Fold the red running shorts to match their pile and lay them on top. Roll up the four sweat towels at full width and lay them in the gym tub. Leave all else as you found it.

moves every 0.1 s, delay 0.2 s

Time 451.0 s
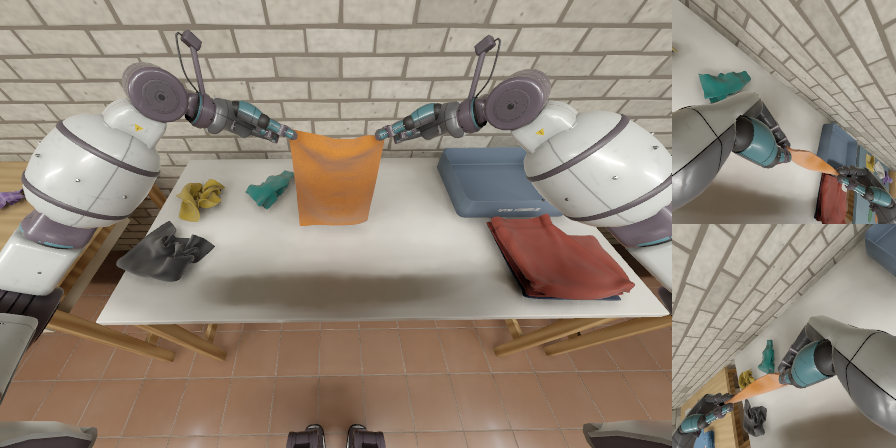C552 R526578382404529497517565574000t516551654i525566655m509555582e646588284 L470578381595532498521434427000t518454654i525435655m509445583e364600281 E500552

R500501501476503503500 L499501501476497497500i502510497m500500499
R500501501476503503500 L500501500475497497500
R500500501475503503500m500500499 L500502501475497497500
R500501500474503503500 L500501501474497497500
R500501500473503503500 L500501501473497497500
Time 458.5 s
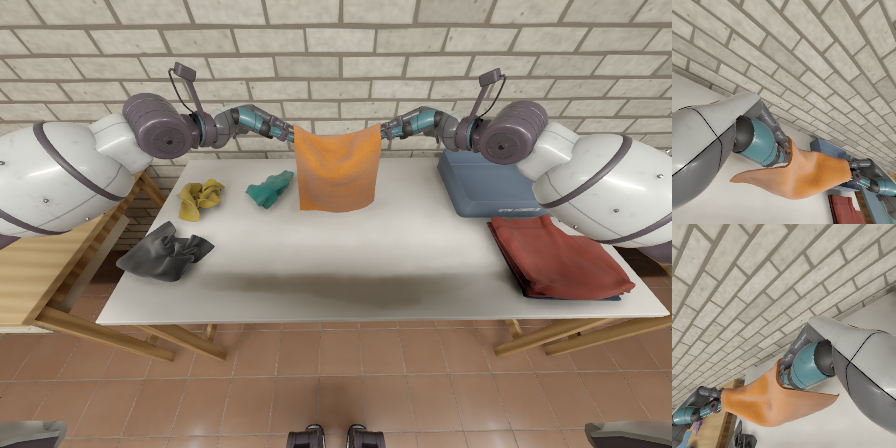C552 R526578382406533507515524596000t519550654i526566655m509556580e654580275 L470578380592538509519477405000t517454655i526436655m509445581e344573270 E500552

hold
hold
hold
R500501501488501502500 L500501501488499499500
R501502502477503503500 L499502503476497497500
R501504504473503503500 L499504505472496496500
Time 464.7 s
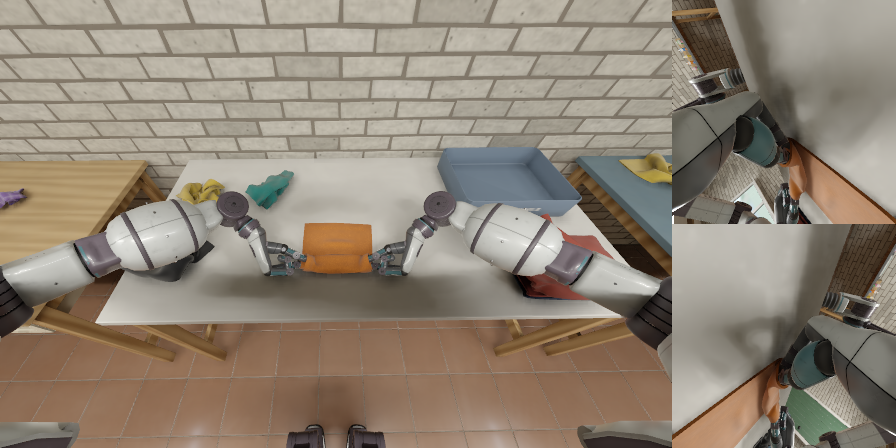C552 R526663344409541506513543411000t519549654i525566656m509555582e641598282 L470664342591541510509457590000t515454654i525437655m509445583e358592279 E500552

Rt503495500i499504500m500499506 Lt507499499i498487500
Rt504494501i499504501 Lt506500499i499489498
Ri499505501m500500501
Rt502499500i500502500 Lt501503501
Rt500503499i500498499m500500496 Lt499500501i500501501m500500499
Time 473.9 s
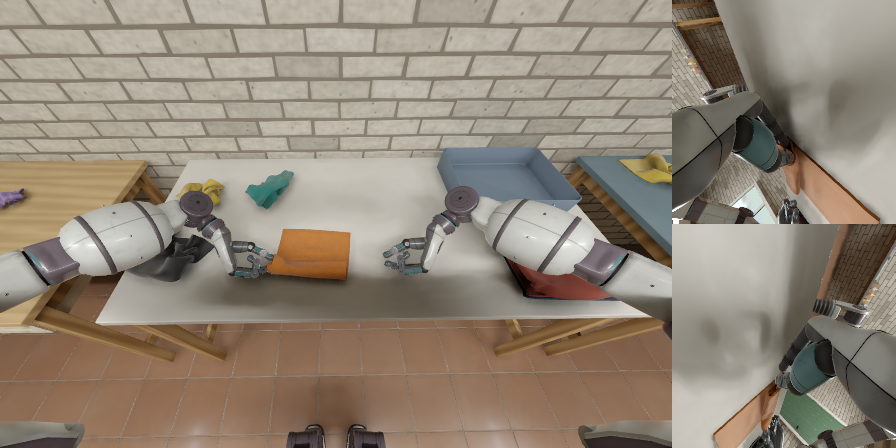C552 R539659344409541506513543411000t521545653i525571655m509554593e647592277 L444663342591541510509457590001t521457653i524426655m509446593e349586270 E500552

L491498500t500502500
L492498500
hold
hold
L500500500
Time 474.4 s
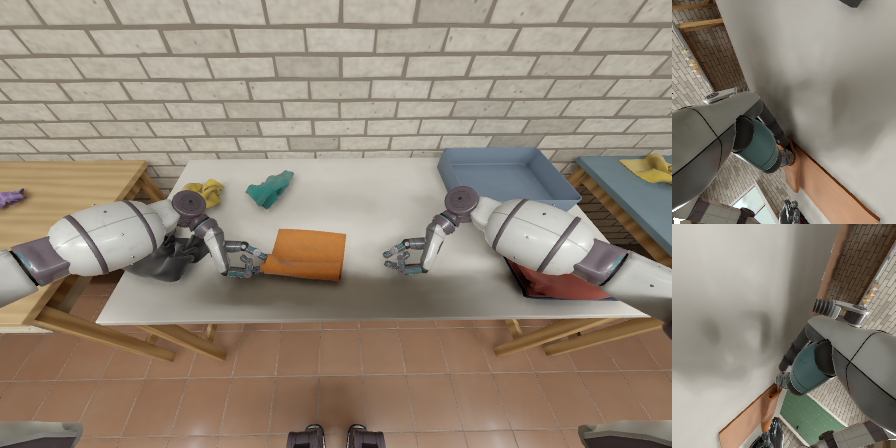C552 R539659344409541506513543411000t521545653i525571655m509554593e647592277 L440663342591541510509457590001t521457653i524426655m509446593e348584268 E500552

hold
R499500500 Li500499500
R493497499 Lt500501500
R486494499
R476491499 Li500499500
R469490498
R469492497 Lt500497499i500503499m500500499
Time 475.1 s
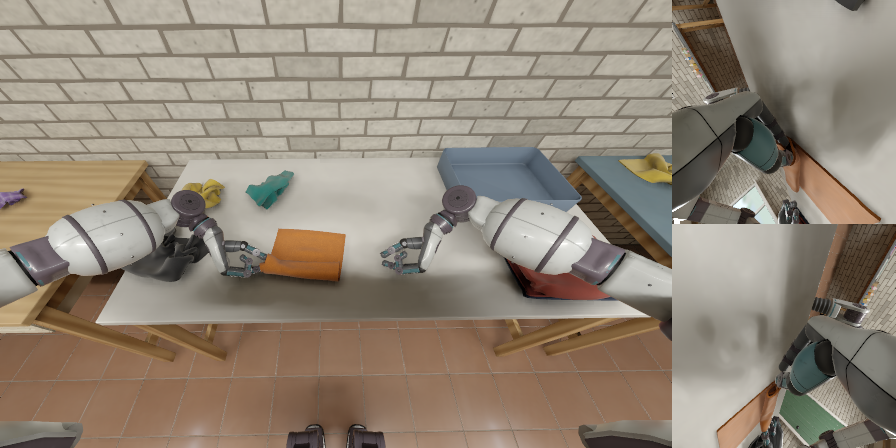C552 R536658344409541506513543411000t521545653i525571655m509554593e646592278 L440663342591541510509457590001t521457653i524426655m509446593e347583268 E500552

R472496498500499499500e491498516 Lt501495499i501505499m500501496
R474498499501499498500e495481525
R474498499501500498500e496467532 Lt500497499m500500496
R476499498500500497500e494462535 Li500502500m500500496
R476499498500499497500e490461536 Lt500499500i500501500m500500496
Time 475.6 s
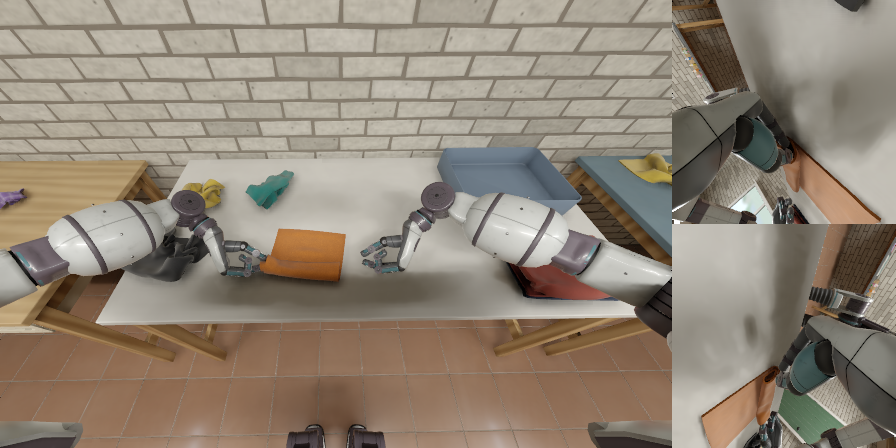C552 R519655342410542506515543411000t521545653i525571655m509554593e641587290 L440663342591541510509457590000t522453652i525431654m509446589e347583268 E500552

R474499498501499497500e485460538 Lm500500496
R472499498501499497500e480458541 Lt500500501i500499500
R471501498500499496500e474460541 Lm500499499
R468504497500499496500e469466539 Lt500501500m500500501
R471507498e470476531 Lt500501500i500499500m500500503
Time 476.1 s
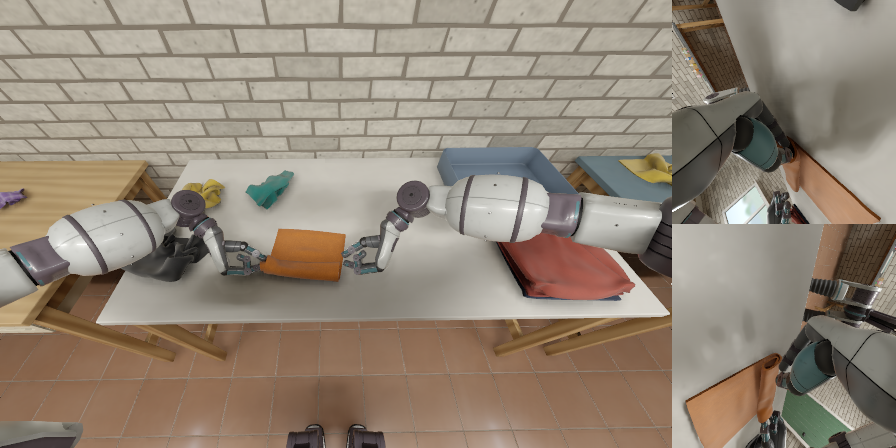C552 R505655341412547505518543412000t521545653i525571655m509554593e632566310 L440663341591541510509457590000t522453652i525431654m509446584e347583268 E500552

R480513497500500498500 Lm500500504
R490511499
R497506499 Lt500501501m500500503
Li500499501
Lm500500502
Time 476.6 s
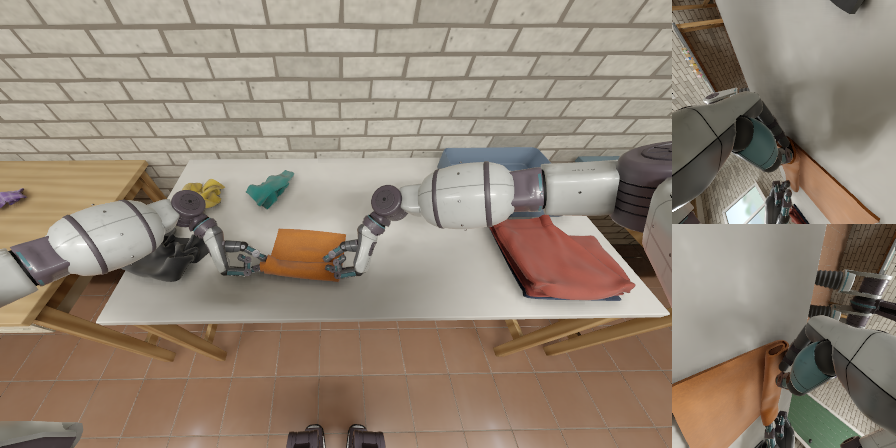C552 R494659340414550505520543412000t521545653i525571655m509554593e622562319 L440663342591541510509457590000t522454652i525430654m509446588e348583268 E500552

hold
R499501500 Lm500500501
R500503500 Li500501500
R500505500 Lm500500501
R500506500
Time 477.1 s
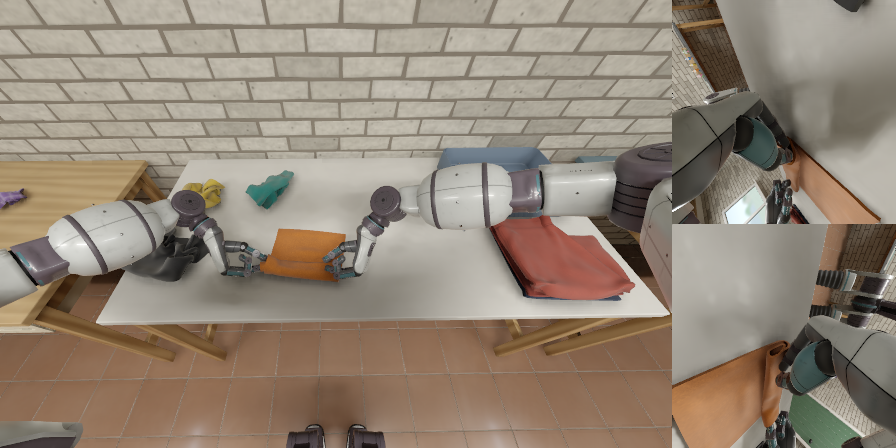C552 R494660340414550505520543412000t521545653i525571655m509554593e622562320 L440663342591541510509457590000t522455653i525429655m509446590e348583268 E500552

R499506500 Lt500499500
R499506500
R500500500i499501500
hold
hold
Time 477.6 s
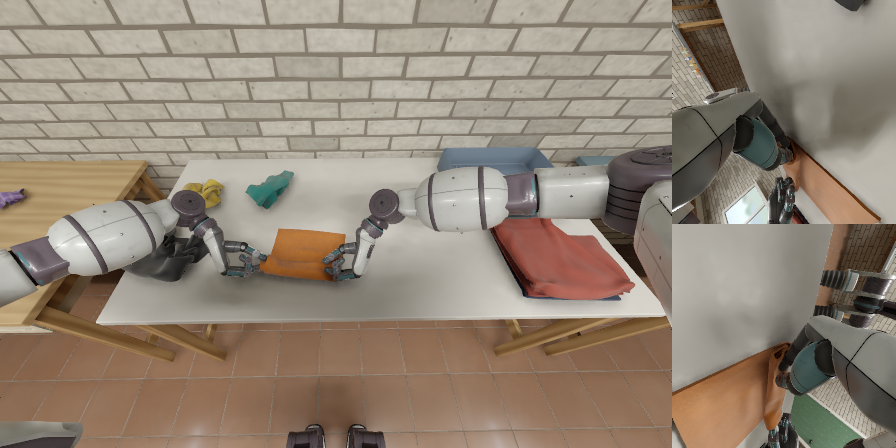C552 R494662340414550505520543412000t521545653i525570655m509554593e621564320 L440663342591541510509457590000t522454653i525430655m509446591e348583268 E500552

hold
Ri499502500
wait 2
Ri499501501 L499500500
L497499500
L494499500
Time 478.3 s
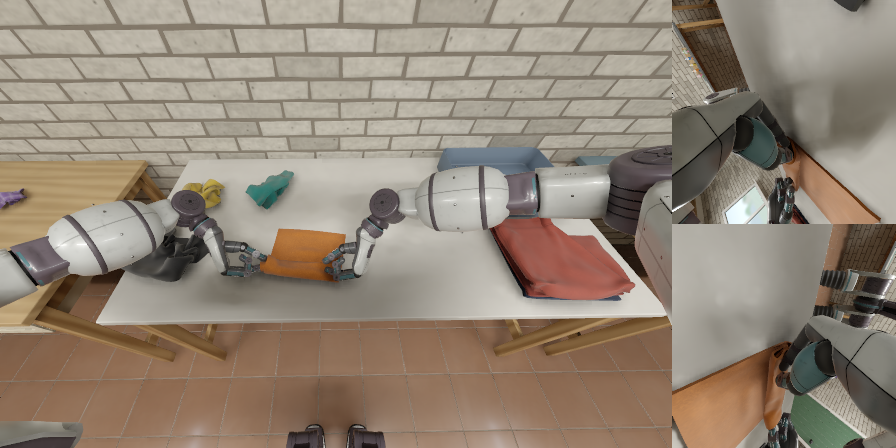C552 R494662340414550505520543412000t521545653i524571655m509554593e621563320 L440663342591541510509457590000t522454653i525430655m509446591e348583268 E500552

L492499500
L490499500
Ri500501500 L489498500
L489497500t500503500i499497500m500500502
L489496500
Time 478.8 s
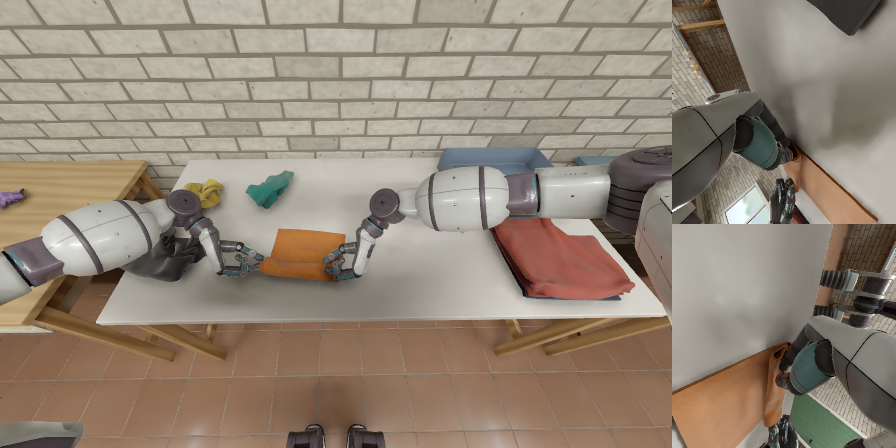C552 R494662340414550505520543412000t521545653i524571655m509554593e621563320 L436662342591541510509457590000t522454653i525430655m509446591e346582267 E500552

L490496500
L492496500
L495497500t500501500
hold
hold
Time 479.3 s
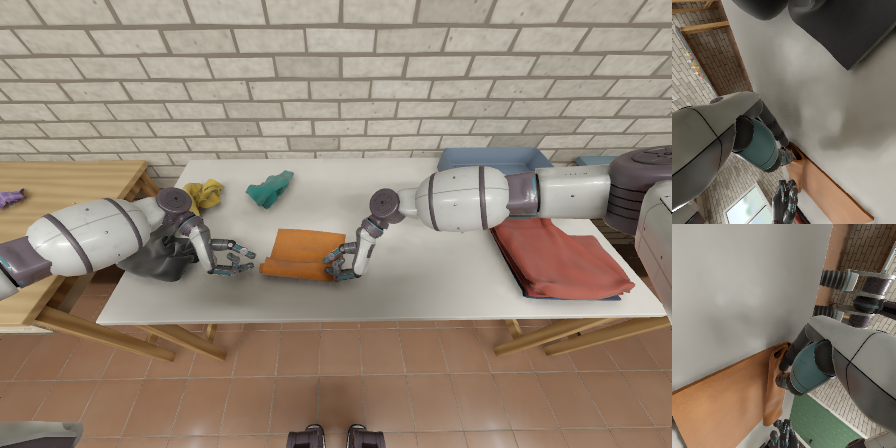C552 R494662340414550505520543412000t521545653i524571655m509554593e621564320 L431660341591541510509457590000t521457653i524427655m509446593e345580265 E500552

R500500500 L500499500
R503496500 L500495500
R507491500 L500490500
R512485500 L500485500
R516481500501499500500t500499500 L500481500501501500500i500499500
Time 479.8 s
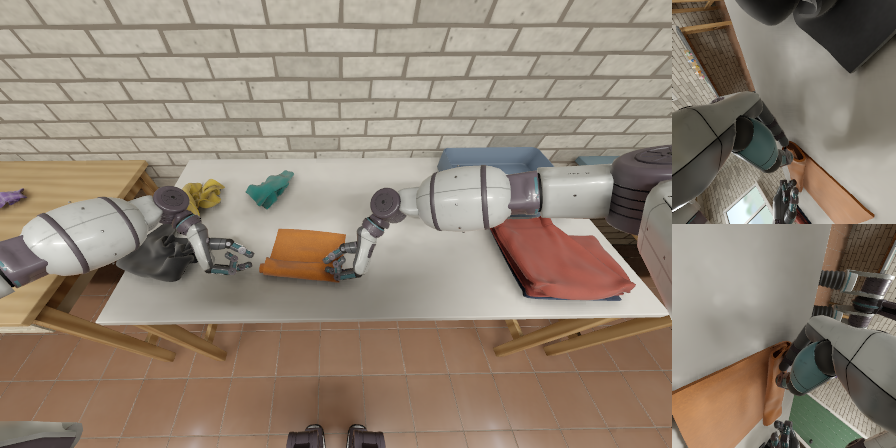C552 R495661340414550505520543412000t521545653i524572655m509554593e622563319 L430659341591541510509457590000t521457653i524427655m509446593e345580265 E500552

R521480502504497499500 L501480501504503502500
R523482502507493497500t500499500 L502483501507506504500t500501500
R523485504510491496500 L504486502511509505500
R522487505512489495500t500499500i500501500e508476496 L507488503513510505500t500501500i500499500
R522488506513489495500e507475497 L509489503513511506500t500501500
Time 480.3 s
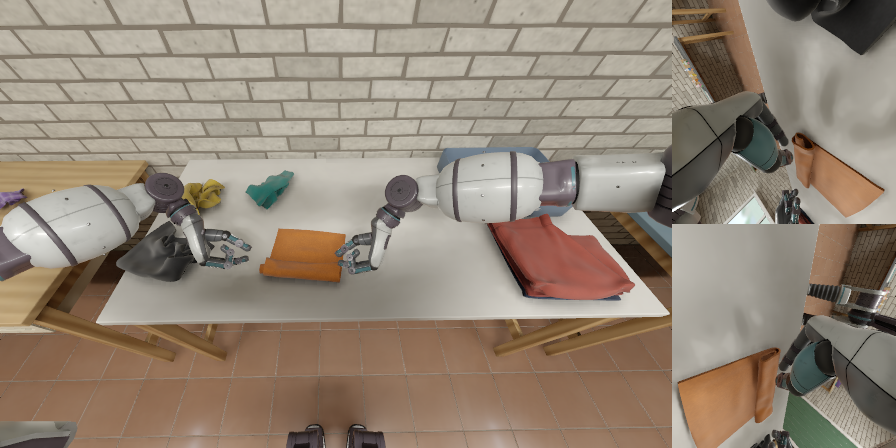C552 R506651341415553504528551419000t521544653i524572655m509554593e631553314 L431649342589545507519449584001t521458653i524426655m509446593e342575264 E500552

R522488507513489495500 L511489503514511506500t500501500i500499500
R523490507512489495500t501498500i500501500 L514490504514510506500t500501500
R522489507513489494500 L515490505514510506500t500501500i500499500
R521491507513489494500t500498500i499502500 L517491505514511507500t500501500e504495510
R521491508513489495500i500501500 L518492505513511507500t500501500i499498500e504495511
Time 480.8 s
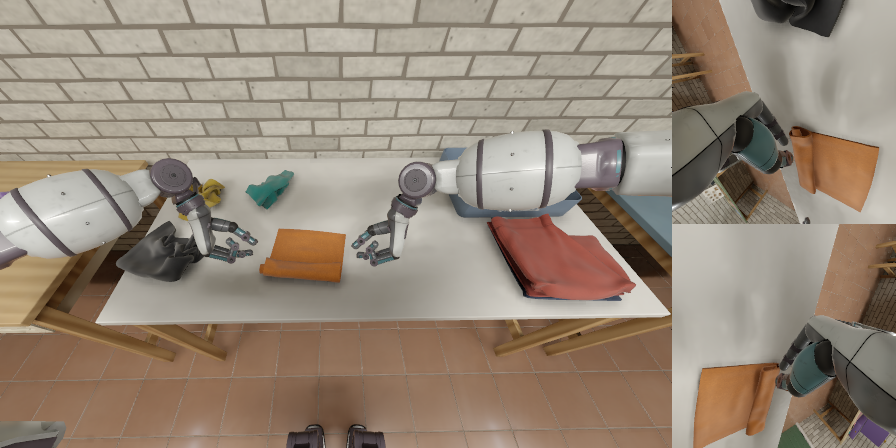C552 R518645344419558500546564438001t521543653i524573655m509554593e635544312 L436644343585553503538435565003t521459653i524425655m509446593e342572266 E500552

R520492508513489495500t500499500i500502500 L518492506513510506500t500501500
R520494507513489494500 L518495505514510506500t500501500
R518492508513489494500t500498500i500502500 L518493505514510506500t500501500i500499500
R516493506513489495500t500499500 L518494504514510506500t500501500
R515495505513490495500t500498500i500502500e505488493 L518495504514510506500t500501500
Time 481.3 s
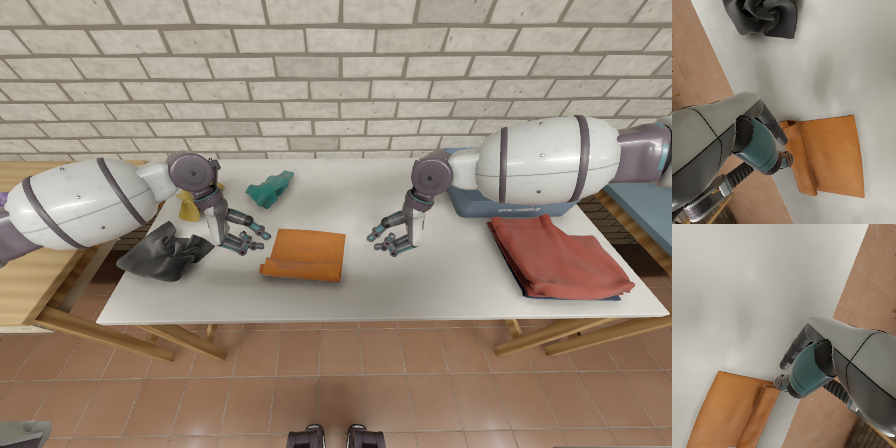C552 R529641348425566499562571467004t521541653i524575655m509554593e639536307 L445641347578563501558427537005t521460653i523423655m509446593e345571272 E500552

R513495505513490495500t500499500e505490493 L517496504514511506500t500501500i500499500
R511496505513489495500t500498500e507499492 L515496504514511506500
R509497504513489494500t500499500e510508490 L514497503514510506500t501501500i500499500
R508498503513490494500t500498500i499501500e508508491 L513498502514510506500i500499500
R505496503513490495500t500499500e508505491 L511496503514510506500t500501500
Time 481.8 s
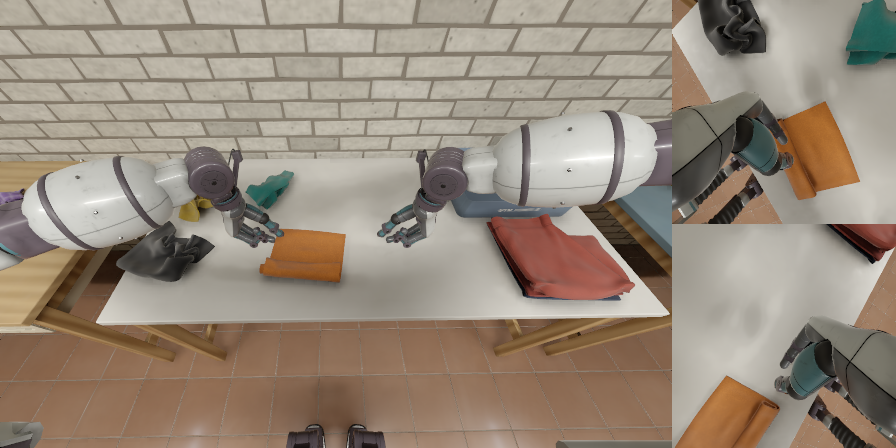C552 R537639351431572500572569498007t521539653i524577655m509554593e643531303 L454638349570571502571430506007t521462653i524422655m509446593e348572277 E500552

R502499500511488495500t500498500i499502500e504505495 L508499501512511506500t500501500i500499500
R500501500510488495500t500499500i500501500 L506500501511513506500t500501500i500499500
R498499501509487494500t500499500i500502500e502506499 L505499502510514506500t500502500i500498500
R498500500508487494500i500501500e501511499 L504501501508515506500t500501500
R498500500508487494500t501498500i500502500 L504500501508515505500t500502500i499498500
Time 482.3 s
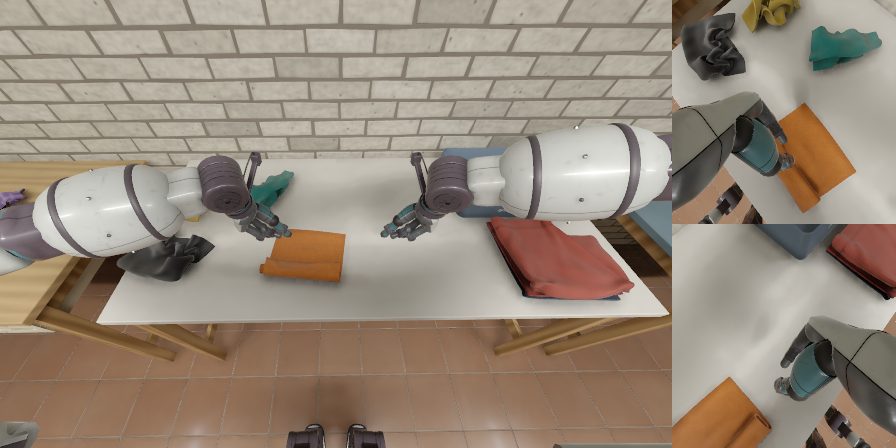C552 R539638353438578502575559529010t521537653i523579655m509554593e646535300 L458638351562578505576441474009t521463653i524421655m509446593e350573280 E500552

R498499501508486494500t501499500i500501500 L504498501509515505500
R497500500507486494500t500498500i499502500 L503500500508515506500
R497500500507487494500t500499500i500501500 L503500500508515506500t500501500i500499500
R496500500507487494500t500498500i500502500 L503500501508516505500t500501500i500499500e499495501
R496500500507487494500t500499500i500501500 L503500501508516505500
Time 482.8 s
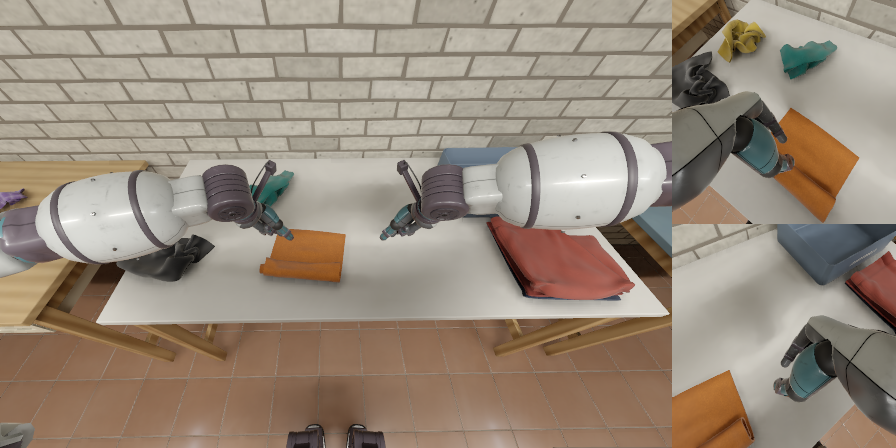C552 R538638352447585498570545555013t522535653i523581655m509554593e646537300 L460638351553585500571455445012t521465653i523419655m509446593e350572281 E500552

R496499500507486493500t500499500i500502500e496496505 L503500500508515505500t500502500i500498500
R495499500508486493500i500501500e495494506 L503499500508515506500t500501500i500499500
R494500500508486494500t500498500i500502499 L502499500508515506500t500502500i499498500
R495502499507487494500t500499500i500501500 L502501500508515505500
R495500500507487494500t500498500i499502500 L503501500508516505500t500502500
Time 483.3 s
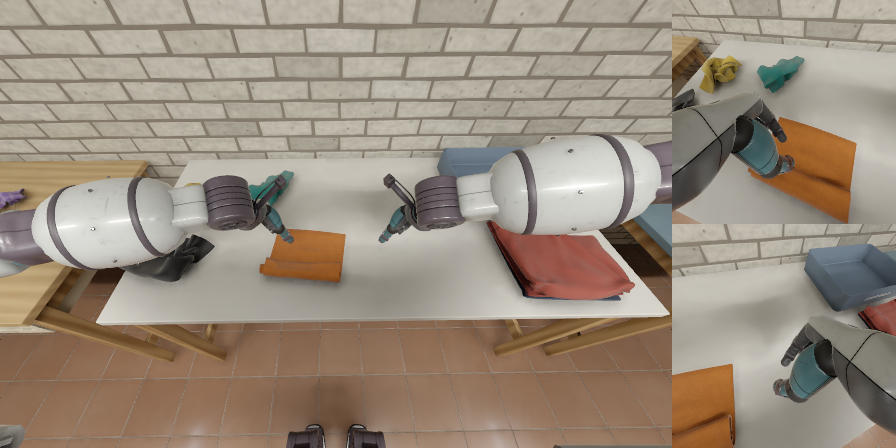C552 R536638352460592498555526579015t521533653i523583655m509554593e643535303 L461638351541591498552474419015t521467653i523417655m509446593e349570281 E500552

R495500500507486494500t500498500 L503500500508516505500t500501500i500499500
R494500499507486494500e499505501 L503500500508515505500t501501500i500498500
R494500499507486494500 L502500500508515505500i500499500
R494501499507486494500t500499500i500501500e501510499 L502500499508515505500t501502500i500498500
R494501500508486494500e502513498 L503500499508515505500t500501500i500499500
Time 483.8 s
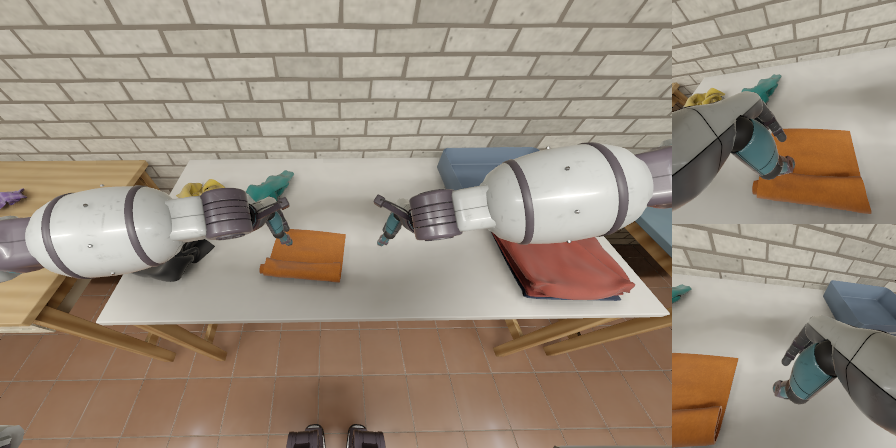C552 R534639352470595501537511592018t521531653i522585655m509554593e642536305 L462639351532595500531490405018t521469653i523415655m509446593e348570279 E500552

R494501500508487494500t500498500i500502500e501510499 L503501499508516506500t500502500i500498500e497495497
R494501499507487494500t500499500i500501500e499503501 L503501500508516506500
R493500499507486494500t500498500i499502500 L503501500508516505500t500502500
R493502499507486494500i500501500e501506500 L503502499508515505500t500501500
R493501499507486495500i500502500 L503501499508515505500t500502500i500499500
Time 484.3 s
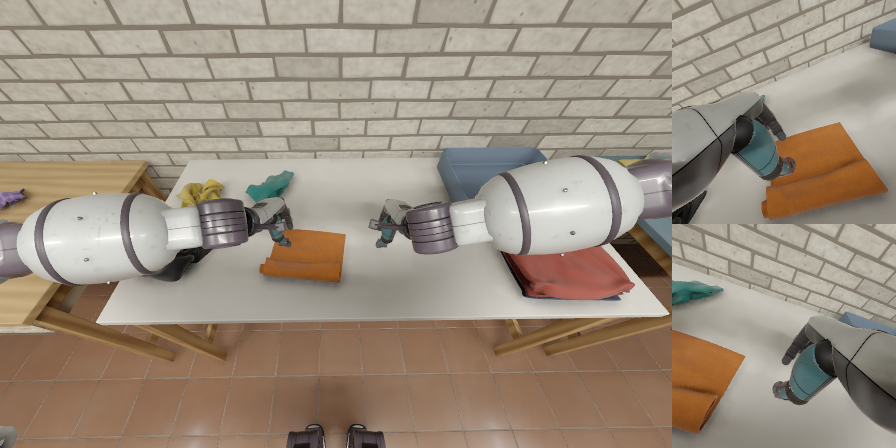C552 R531639353481598508512495599020t521530653i523586655m509554593e642540305 L463639352521597506501506400021t522471653i523413655m509446593e346568277 E500552

R493501499507486495500i500501500 L504501499508516505500t500501500
R493501499507486494500t500498500i499502500e501507498 L504500500508516505500t500502500i499498500
R493502499507486494500i500501500e503513495 L503501500508515505500t500501500i499499500
R493502499508487494500i500502500 L504502500508515505500t500502500i499498500
R493503499508488495500i500501500 L505503499508514504500t500501500i500499500
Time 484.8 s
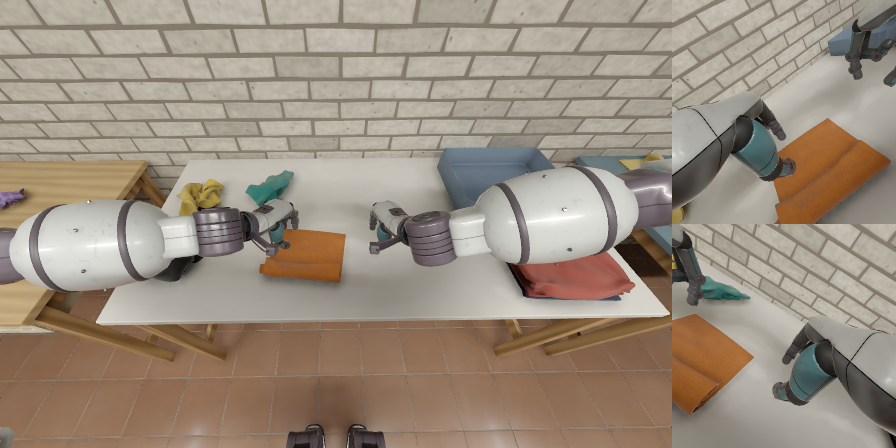C552 R527640352489598516484482597023t521528653i522589655m509554593e642542305 L465639352514598515471519406023t521473653i522412655m509446593e345566275 E500552

R491503499511496498500t500496500i499503499 L506504498510505500500t500504500i500496500e500509495
R491505498513505502500t501499500i500500499 L508506497513496496500t500501500i500499500e502522492
R491506496513508504500t501496500i500504500 L509506497513493494500t500504500i499497500
R491505498512507503500t501498500i500502500 L509504498511493494500t500501500i499500500
R493505498509505502500t500496500i499504500 L507504498508494495500t500504500i499496500
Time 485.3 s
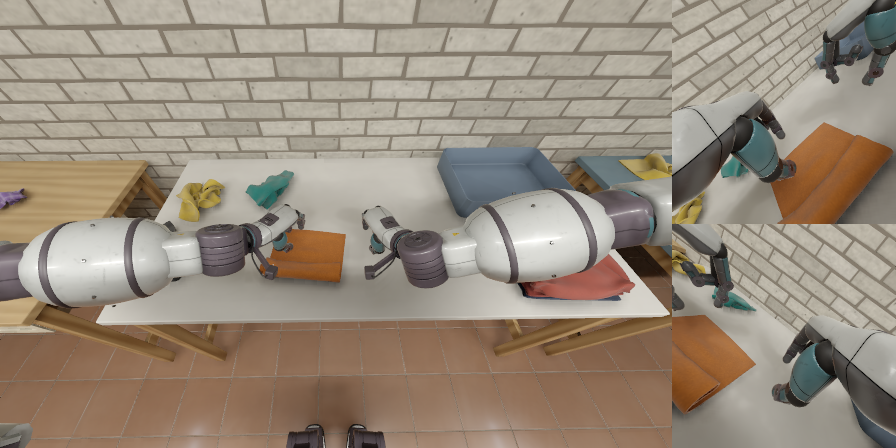C552 R523641352491594534476465591027t521525653i522590654m509554593e640551306 L468641352514594533461535415027t521475653i522409655m509446593e345570273 E500552

R495504499506504502500 L505503499506496497500
R497502500504503501500 L503502500
L501501500501499499500
hold
hold
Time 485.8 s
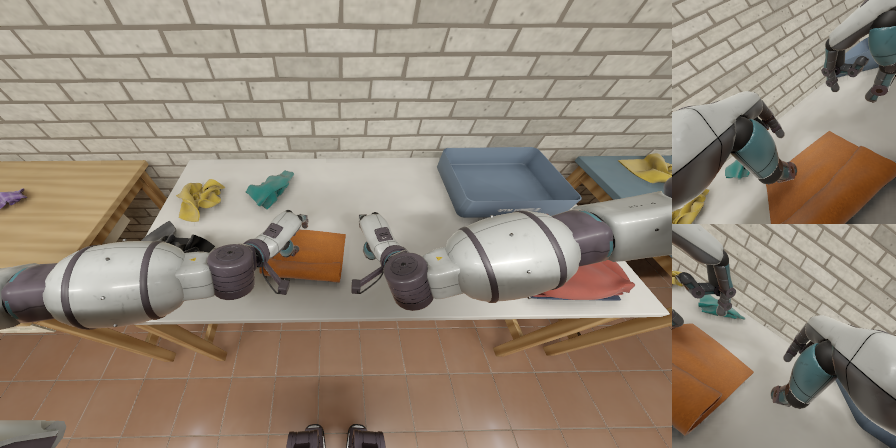C552 R520643352491588546484453587033t521521653i521595654m509554593e635562309 L471643352516589544469546417033t521479653i521405655m509446593e347580271 E500552

Lt501500500i500499500
Lt519493501i500486499m499499503
Lt552466492i502462494m498485539
Lt565440472i506441482m496432562
Lt545421452i511437469m498378534
Lt497420444i511460474m500382491
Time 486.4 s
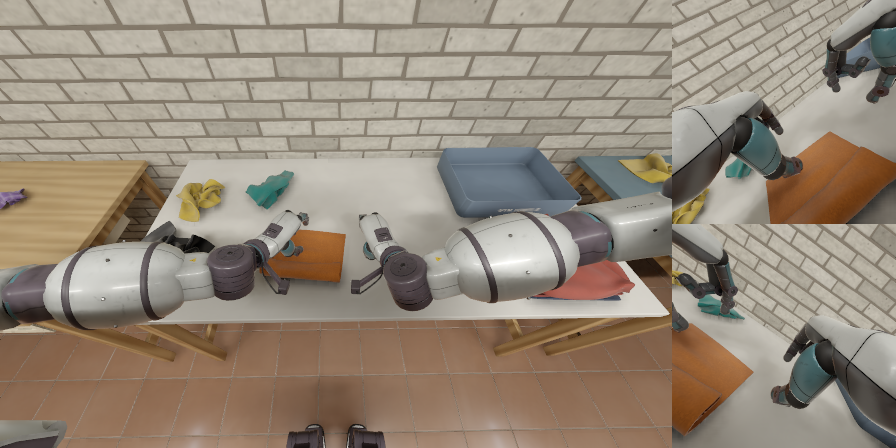C552 R520643352492588546484453587033t521521653i521595654m509554593e635562309 L471643352516588544470547417031t558461652i522379652m507441618e347580270 E500552

Lt481448463i510480483
Lt483477483i506492492
Lt493495497m500494494
Ri500501500 Lt499500501m500498498
Rt519506501i500511500m499501503 Lt498499500
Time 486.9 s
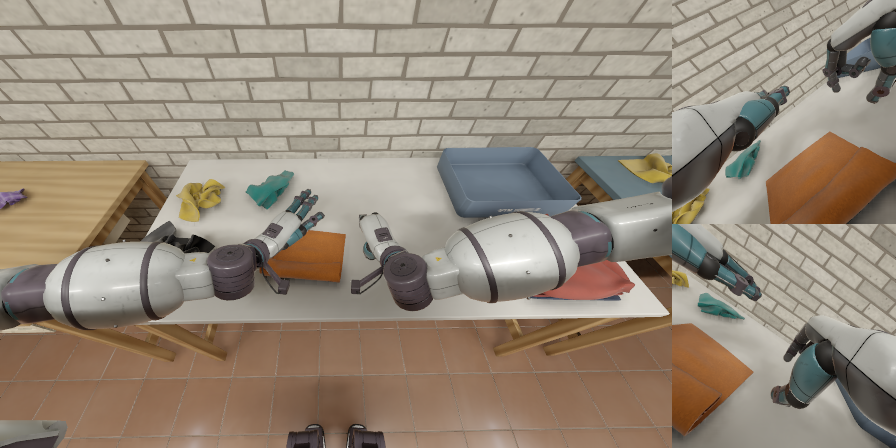C552 R520643352492588546484453587033t521521653i521595654m509554593e635562309 L471643352516588544470547417034t575373592i536325622m506312628e347580270 E500552

Rt551533492i503539495m498515539
Rt565560473i507566478m496568562 Lt501500499
Rt546579452i512562470m498622534 Lt499500500
Rt501579444i510536478m500618491 Lt501500500
Rt482552462i509514489 Lt499500500
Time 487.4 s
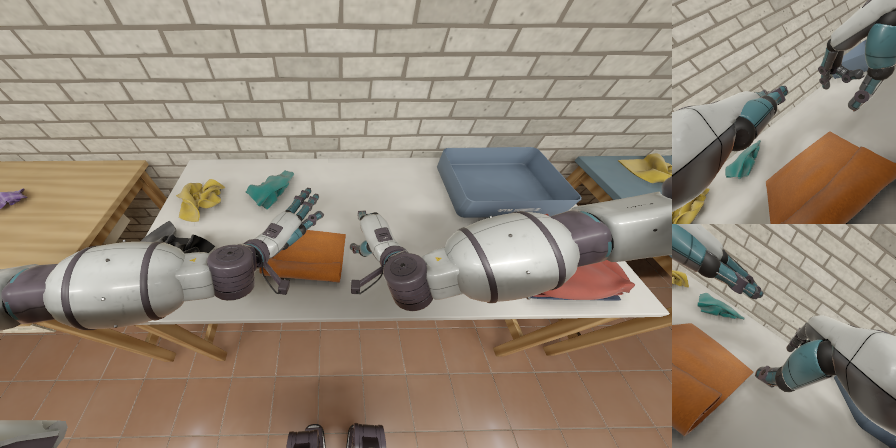C552 R520643352492588546484453587033t572549647i524634649m507571636e635562309 L471643352516588544470547417035t573372592i537323620m506310626e347580270 E500552

Rt485523483i505509491
Rt491507495m500505494
Rt496502500m500502498
Rt497501500 B495504500
B488511500
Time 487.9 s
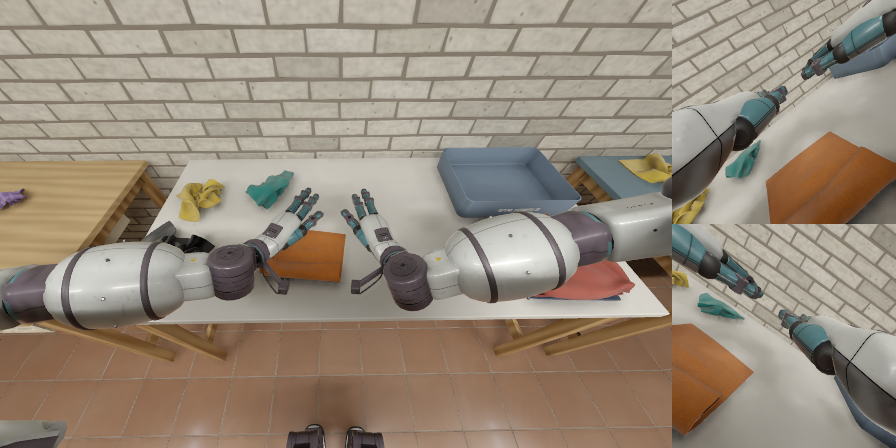C552 R520643352491588546484453587035t576627592i537676621m506688627e635562309 L471643352516588544470547417035t572372592i537323620m506310626e347580270 E500552

Ri501500500 B479519500
B472525500
B467530501
B465532501
B465532500
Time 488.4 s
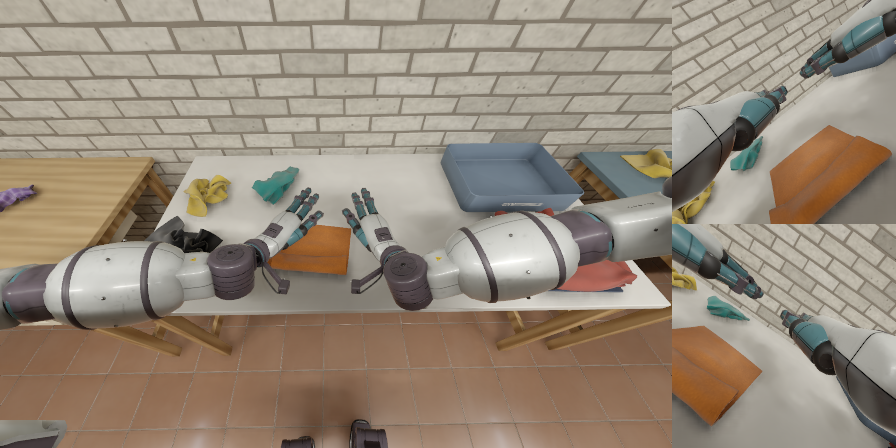C552 R520643352491588546484453587035t572628592i538677619m506690626e635562308 L471643352516589544470546417035t572372592i537323620m506310626e347580270 E500552

B467530500
B472526500
B478520500
B486512500
R502502502 B494505500
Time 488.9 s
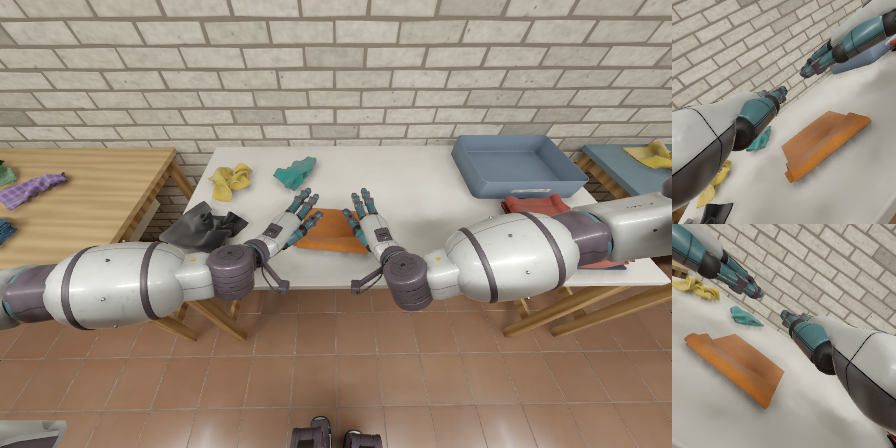C552 R520643352492588547484453587035t573628592i538677619m506690626e636562309 L471642352516588544470547417035t572372592i537323620m506310626e348580271 E500552

hold
hold
L501501501
hold
hold
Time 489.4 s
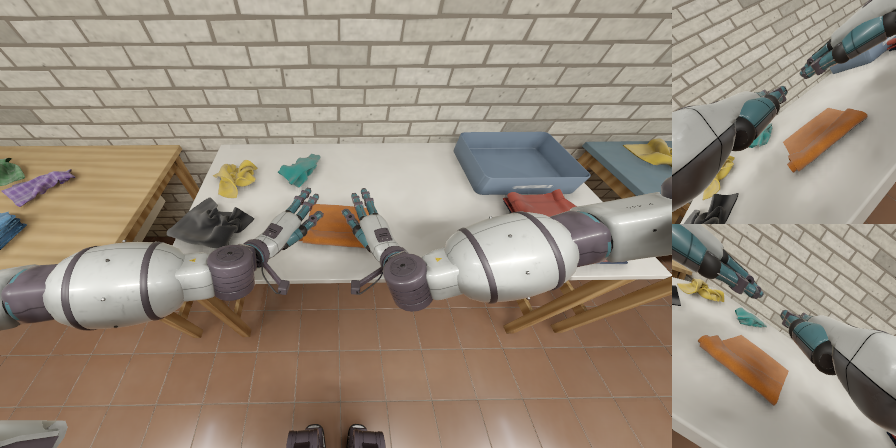C552 R520643352491588546484453587035t573628592i538677619m506690626e635562308 L471643352516588544470547417035t572372592i537323620m506310626e347580270 E500552

hold
hold
hold
R500506499 L501506500
R499512497 L502512499
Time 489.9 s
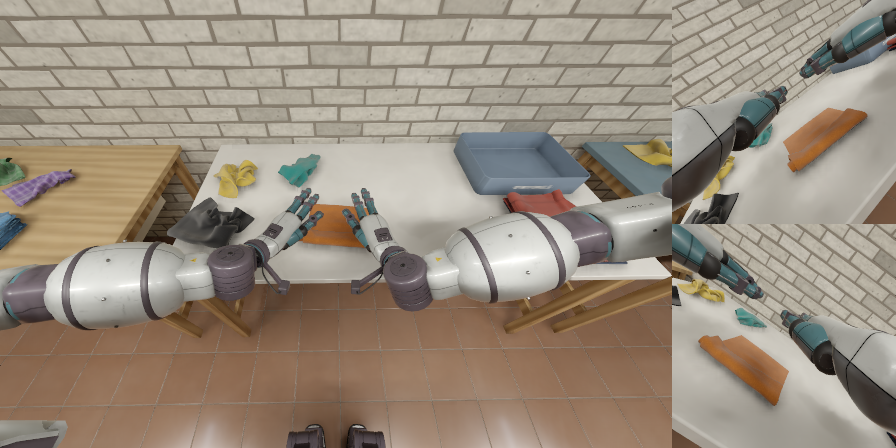C552 R520643352492588546484453587035t573628592i538677619m506690626e635562309 L471643352516588544470547417035t572372592i537323620m506310626e347580271 E500552

R498519495 L503519498
R497523494e493514503 L503524499
R498527494e491515503 L504527499
R498527495e492516502 L504527499
R498527495e493516501 L503527498
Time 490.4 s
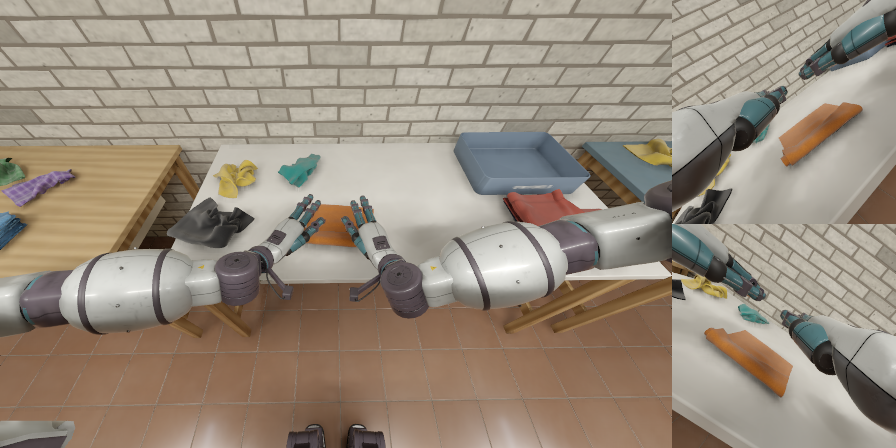C552 R519650350492588546484453587035t573628592i538677619m506690626e633567309 L472650352516588544470547417035t572372592i537323620m506310626e349585270 E500552

R499527496e493516500 L503527498
R499526497e493516500 L502526499
R499527497e493517499 L502527499
R499527498e496522493 L501528499
R499526498e500525487 L501527500
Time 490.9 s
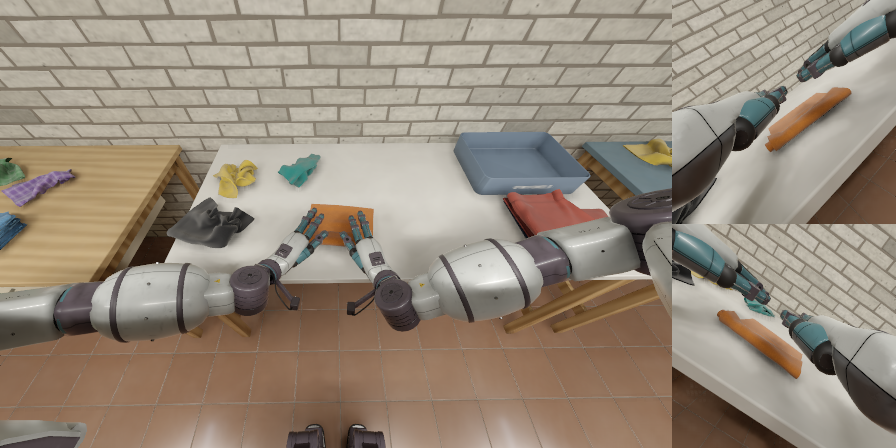C552 R519665348492588546484453587035t573628592i538677619m506690626e629576309 L474665351516588544470547417035t572372592i537323620m506310626e353592270 E500552

R501525498 L501525499
R501521499 L501521499e506509500
R500517500 L500517500e505506501
R500515500 L499514500
R500512500 L499511500
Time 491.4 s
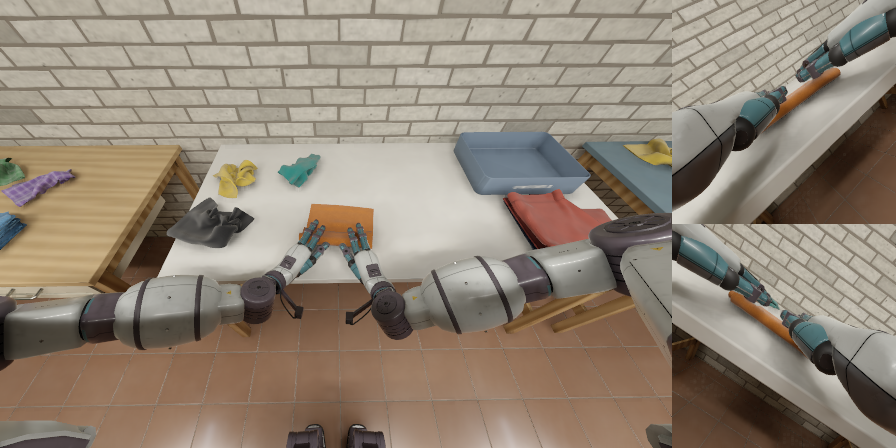C552 R518679347492588546484453587035t573628592i538677619m506690626e627587306 L474679351516588544470547417035t572372592i537323620m506310626e357600270 E500552

R500507500 L500507500
R500503500 L500504500
hold
hold
hold
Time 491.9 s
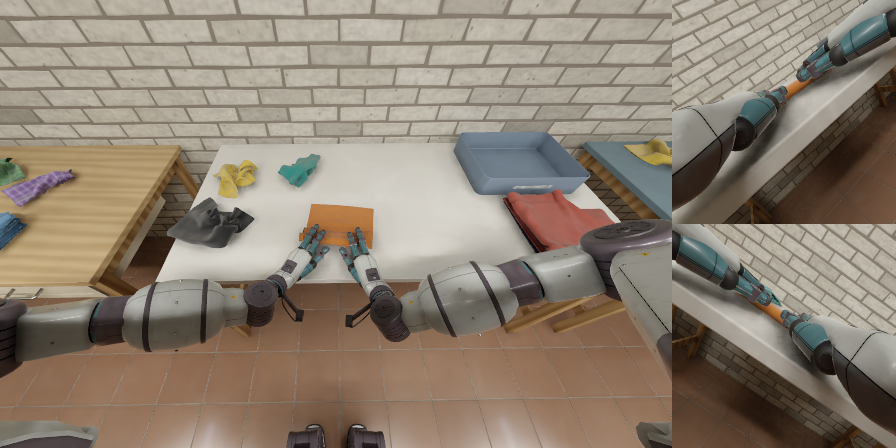C552 R518684347492588547484453587035t573628592i538677619m506690626e626590305 L474684351516588544470547417035t572372592i537323620m506310626e358601269 E500552

R500500502 L501500502
R500500503 L501500504
R501500505 L501500506
R501500507499501500500 L501499507
R501500508 L501499508
R500500508e498496504 L500500508
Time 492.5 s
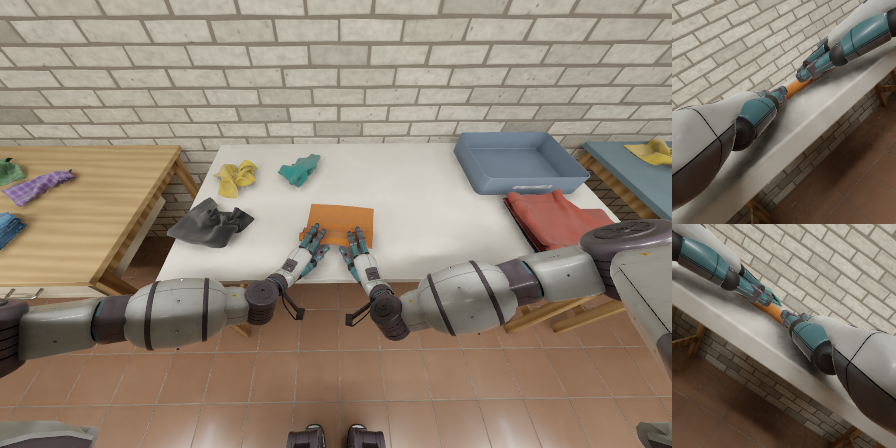C552 R519684348492588547484453587035t573628592i538677619m506690626e626589305 L474684352516588544470547417035t572372592i537323620m506310626e358602270 E500552

R500500508e498496505 L500501507
R500499508 L500500507
R501500507 L501500507500500501500
R501499508 L501499508
R501501508 L501500507e503498506
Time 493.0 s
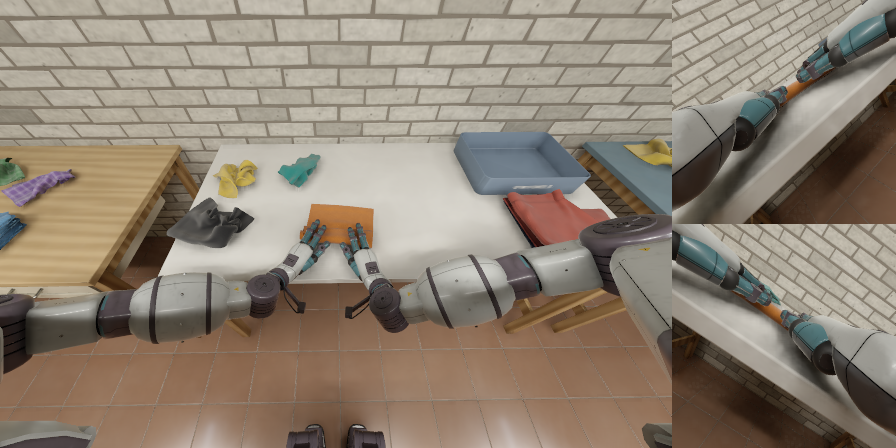C552 R519684353492589546485453587035t573628592i538677619m506690626e625588307 L475684357516588544470547417035t572372592i537323620m506310626e360602272 E500552

R501500507 L501500507e503498506
R500499506 L501500507e502499504
R500500504 L501500504e501501502
R500500502 L500499502e500500501
hold
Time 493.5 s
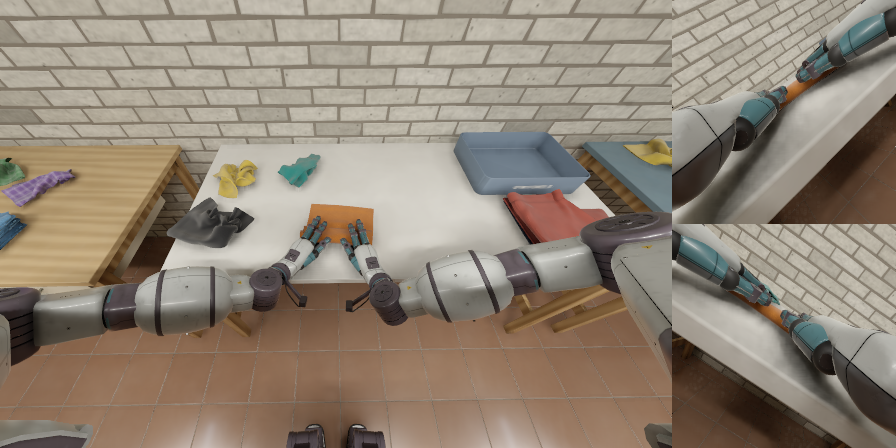C552 R519684356492589546485453587035t573628592i538677619m506690626e625587307 L475684360515588544470547417035t572372592i537323620m506310626e361601274 E500552

hold
L500501500
hold
hold
R500500502 L500500502
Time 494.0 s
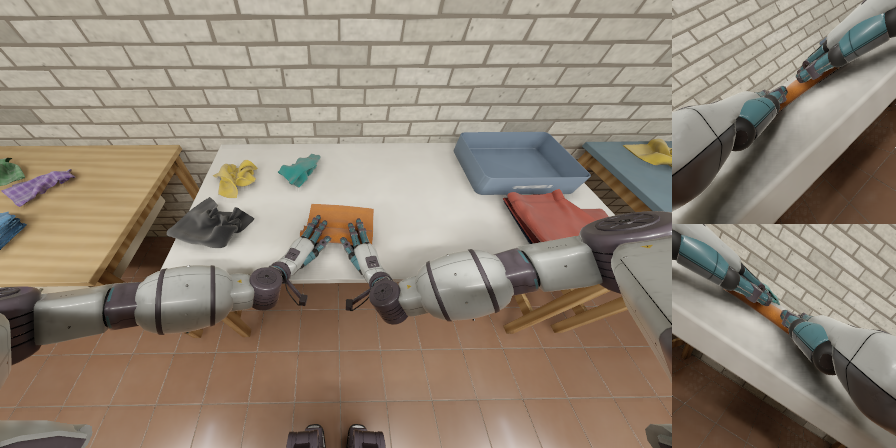C552 R519684357492588546485453587035t573628592i538677619m506690626e625587307 L475683361515588544470547417035t572372592i537323620m506310626e361601275 E500552

R500500505 L501500504
R501500507 L501500507
R501500509 L501500508
R502500510e498495504 L501500509
R501500510 L501500510
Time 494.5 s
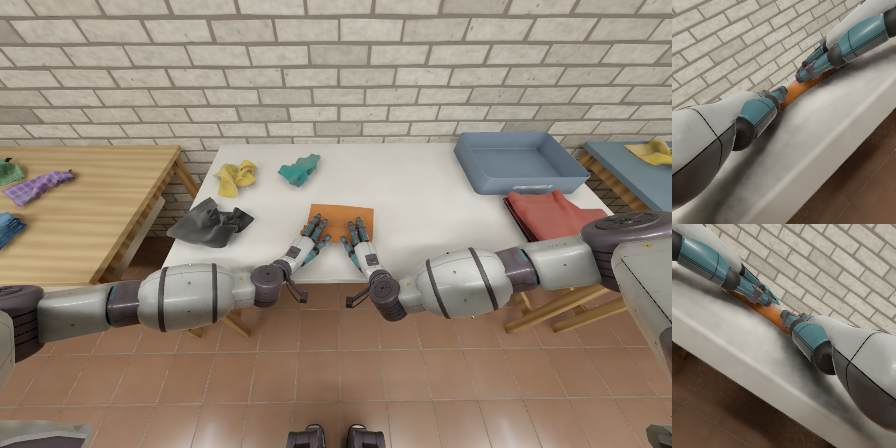C552 R519684359492588546485453587035t573628592i538677619m506690626e625587307 L475683363515588544470547417035t572372592i537323620m506310626e361601275 E500552

R501500509 L500500510501500499500
R501501509 L501500509
R501499509 L501500509
R501499509 L501499510e503497508
R501500510500499500500 L501500510
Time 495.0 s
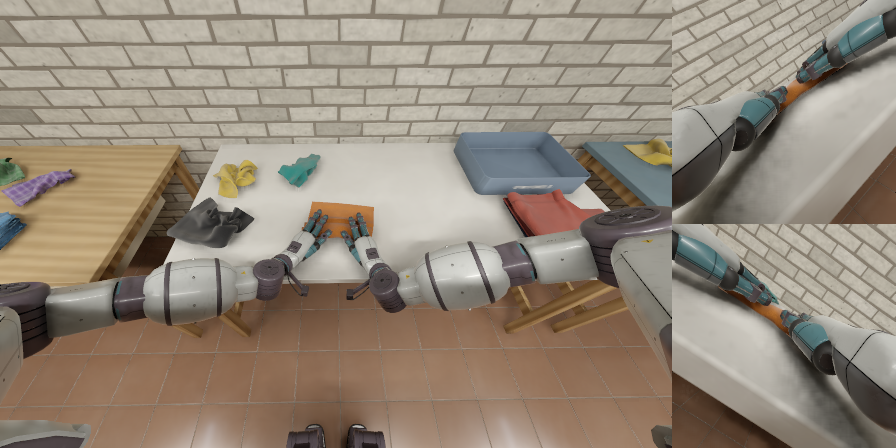C552 R520684365492589546485453587035t573628592i538677619m506690626e624585309 L476684368516588545470548417035t572372592i537323620m506310626e363602277 E500552

R501500510 L502500509
R501499508e498496503 L501500507
R501499505 L500499505
L500500503
R500501500
